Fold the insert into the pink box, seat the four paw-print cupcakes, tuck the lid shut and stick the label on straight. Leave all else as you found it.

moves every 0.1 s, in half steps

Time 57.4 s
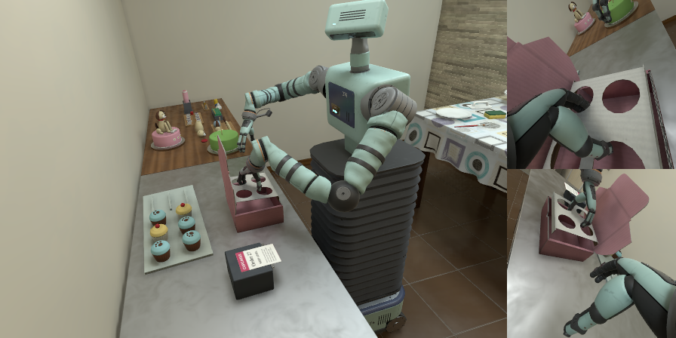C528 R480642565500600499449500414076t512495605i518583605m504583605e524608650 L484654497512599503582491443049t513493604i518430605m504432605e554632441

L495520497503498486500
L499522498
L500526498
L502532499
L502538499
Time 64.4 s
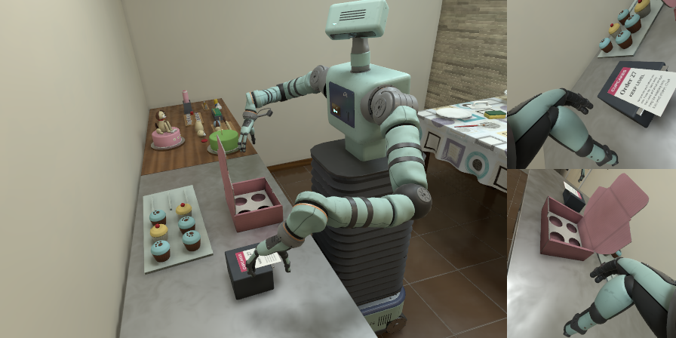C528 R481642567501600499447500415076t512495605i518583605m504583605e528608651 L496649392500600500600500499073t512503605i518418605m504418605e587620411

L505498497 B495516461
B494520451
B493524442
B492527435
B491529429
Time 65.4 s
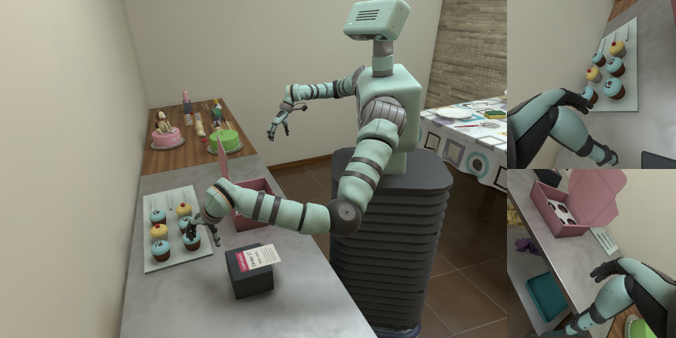C528 R519641587500600499414500450076t512495605i518583605m504583605e599608640 L449649426500600500588500453073t512503605i518418605m504418605e539620401

B492527435
B493524442
B494520451
B495516461
B496512472
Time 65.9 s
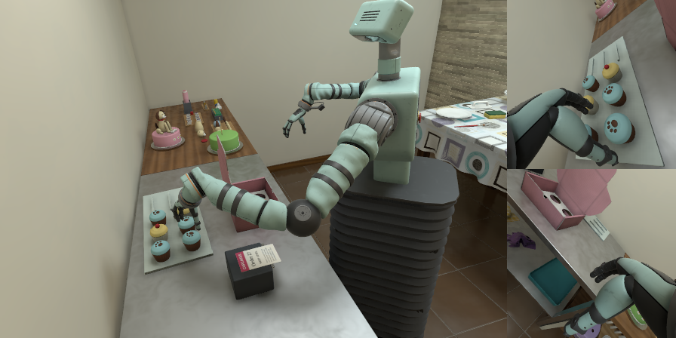C528 R536641590500600500405500468076t512495605i518583605m504583605e626608626 L435649446500600500577500436073t512503605i518418605m504418605e518620404

B498507483
hold
hold
hold
hold
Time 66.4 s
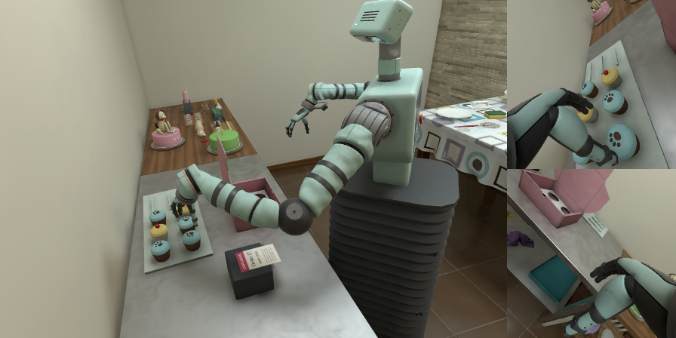C528 R539642591500600499404500471076t512495605i518583605m504583605e629608623 L433649450500600500575500433073t512503605i518418605m504418605e515620405

hold
hold
hold
hold
L502510499
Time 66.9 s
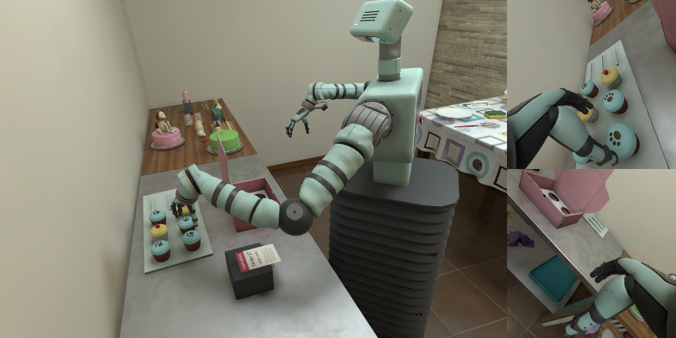C528 R539642591500600499404500471076t512495605i518583605m504583605e629608623 L433649450500600500575500433073t512503605i518418605m504418605e515620405

L505524497
L505544497
L505560497
L505562497
L503552497
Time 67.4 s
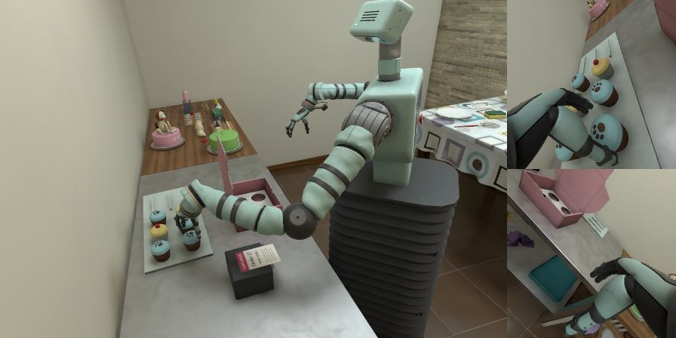C528 R539642591500600499404500471076t512495605i518583605m504583605e629608623 L434662449500600500575500433073t512503605i518418605m504418605e518625407

L502534499
L502518500
hold
hold
hold
hold
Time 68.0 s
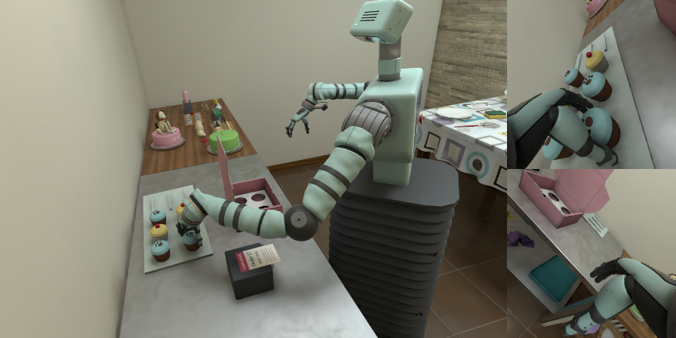C528 R539642591500600499404500471076t512495605i518583605m504583605e629608623 L434667449500600500575500433073t512503605i518418605m504418605e519627408

hold
L502496499
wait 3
Lt501495500i500506500m500505500
hold
Li500505500m500505500
Lt500496500i500506500m500505500
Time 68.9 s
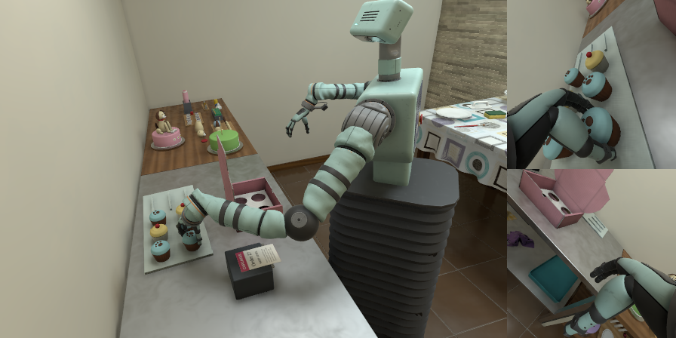C528 R539642591500600499404500471076t512495605i518583605m504583605e629608623 L434667449500600500575500433062t513498605i518424605m504423605e519627408

Lt500496500i500506500m500505500
Lt500495500i500506500m500505500
Lt500496500i500505500m500505500
Lt500501500i500501500m500505500
Lt500498500i500502500m500501500
Lt500495500i500502500
Lt500494500i500503500
Lt500494500
Lm500502499
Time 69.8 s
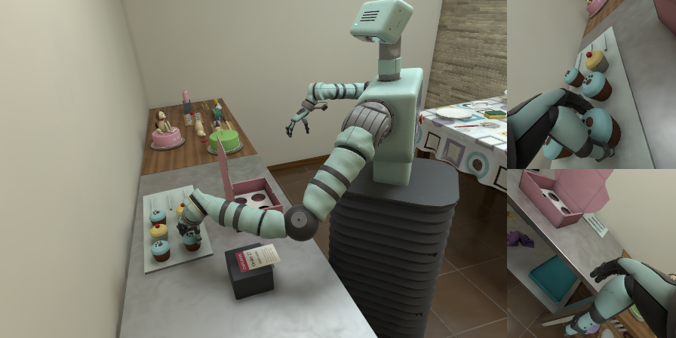C528 R539642591500600499404500471076t512495605i518583605m504583605e629608623 L434667449500600500575500433053t513494604i518429605m504429605e519627408

Li500503500
Lt500496500
L502490500
L502480499
L502458500
L504428501
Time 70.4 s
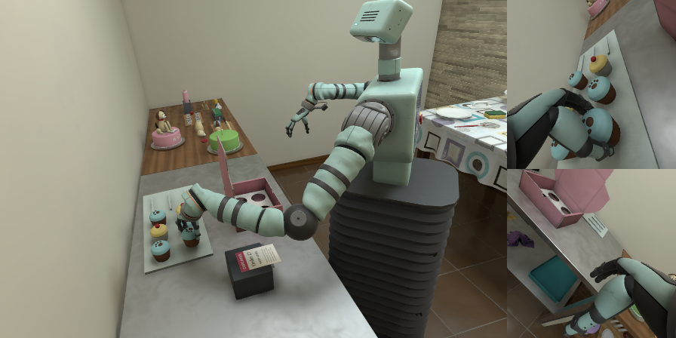C528 R539642591500600499404500471076t512495605i518583605m504583605e629608623 L434663449500600500575500433052t513494604i518430605m504429605e518626407

L505404505
L510388511e479458485
L515380516t500495500i500504500
L517378523
L519378525500502498500
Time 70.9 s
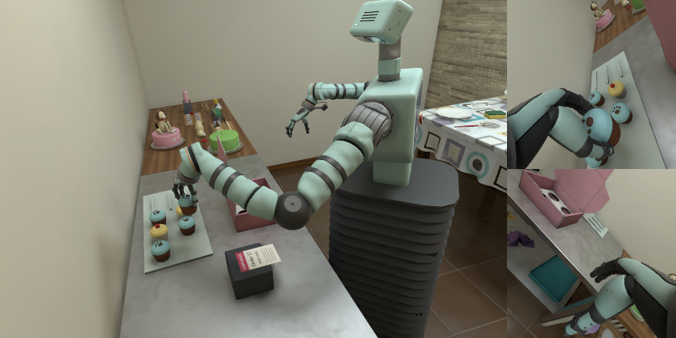C528 R539642591500600499404500471076t512495605i518583605m504583605e629608623 L437631453500600500575500433051t513494604i518431605m504429605e513613402

L519380523
L519380523500502500500e473436502
L521378526e471434509
L522384528
L527392531500502500500
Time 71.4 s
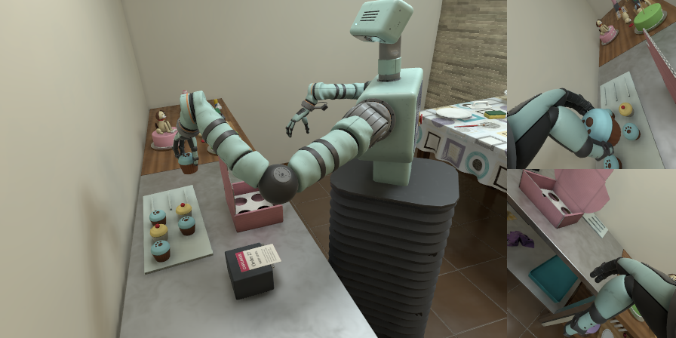C528 R539642591500600499404500471076t512495605i518583605m504583605e629608623 L442599461500600499574500432051t513493604i518431605m504429605e506594402

L539414544
L555444561502502499500
L569470574e485484519
L576488584
L581496591500502500500
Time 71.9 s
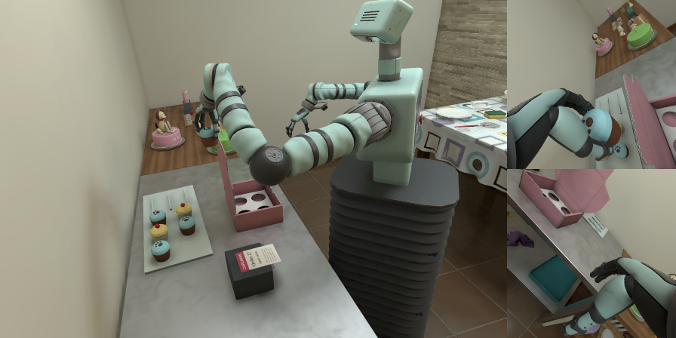C528 R539642591500600499404500471076t512495605i518583605m504583605e629608623 L459589480500600499573500432050t513493604i518431605m504430605e502584406

L583498592
L583498590e472488547
L585498590502502499500e469488562
L576506584502504499500e470494563
L561522570e476506556
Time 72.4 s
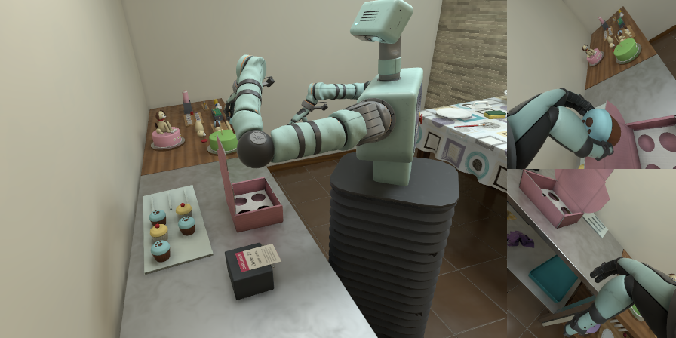C528 R539642591500600499404500471076t512495605i518583605m504583605e629608623 L480590504500600499572500430050t513493604i518431605m504430605e494579419

L538550548
L513580524t501496500i499503500m500501501
L495600505502502500500
L483612494e520594486
L480616491500502500500e528600486
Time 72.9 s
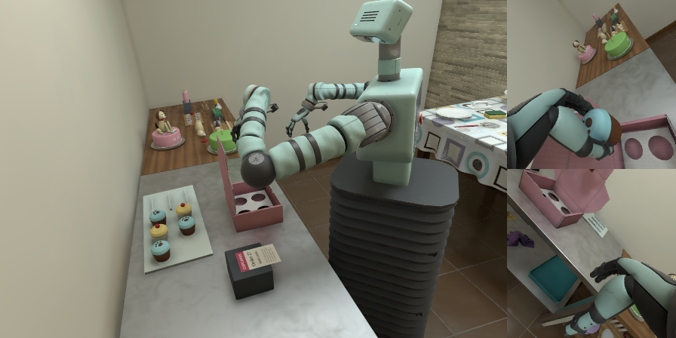C528 R539642591500600499404500471076t512495605i518583605m504583605e629608623 L481613508500600500571500430050t513493604i517431605m504430606e495595422

L479616493500502500500e534594486
L481612493e536582486
L483608494e536574488
L485590494
L489562495500502502500
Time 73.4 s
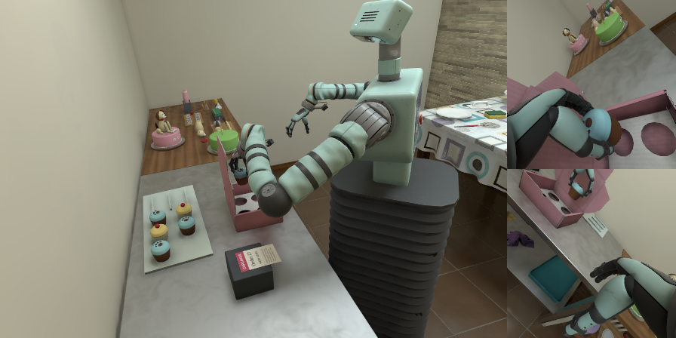C528 R539642591500600499404500471076t512495605i518583605m504583605e629608623 L475645507500600500570500429050t513493604i517431605m504430606e504616419

L495534497
L499512498
L500500498
hold
hold
L496510499
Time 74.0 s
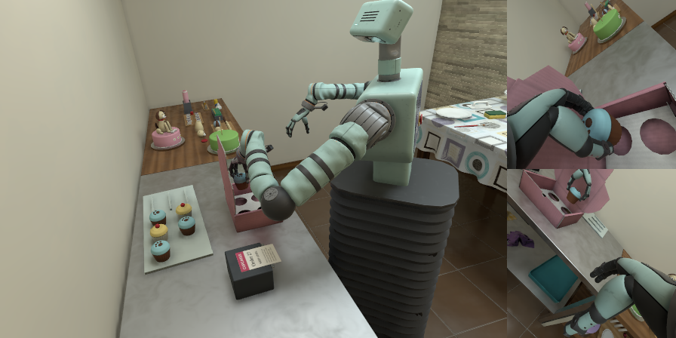C528 R539642591500600499404500471076t512495605i518583605m504583605e629608623 L474648507500600500570500428050t513493604i517431605m504430606e506619419

L492528498
L488546497
L484558498
L488560497
L496552499502500500500
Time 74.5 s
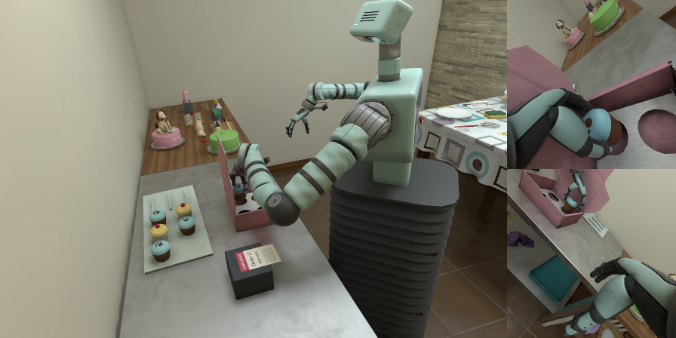C528 R539642591500600499404500471076t512495605i518583605m504583605e629608623 L471661507500600500570500428050t513493604i517431605m504430606e509625419

L500540498
L500528498
L502518499t499497500
L502508499
L500502498
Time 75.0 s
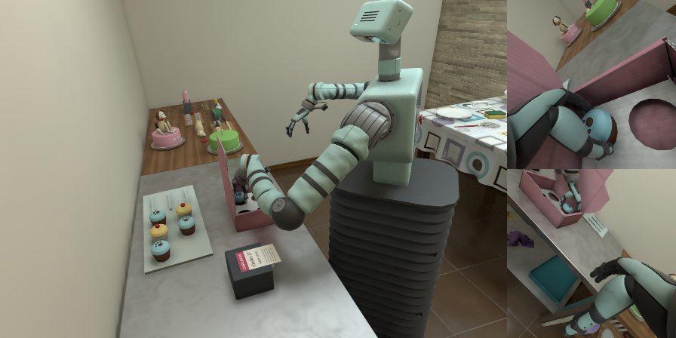C528 R539642591500600499404500471076t512495605i518583605m504583605e629608623 L471669506500600500570500428050t513493604i517431605m504430606e512628420

hold
Lt500495500i500503500m500502499
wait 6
Lt500498500i500502500m500501500
Lt500501500i500500501m500499500
Li500499500
Lt500502500i500498500m500498500
Lt500502500i500497499m500497500
L502498499t500503500i500497500m500497500
Lt500506500i500492500m500493500
Lt500505500
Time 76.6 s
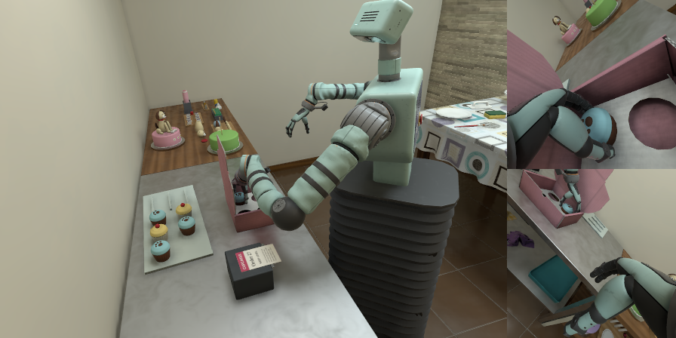C528 R539642591500600499404500471076t512495605i518583605m504583605e629608623 L471670506500600500570500428059t513497605i518426606m504426605e512628420

Lt500503500
Lm500498500
hold
L500494500
L502482500
L504466499
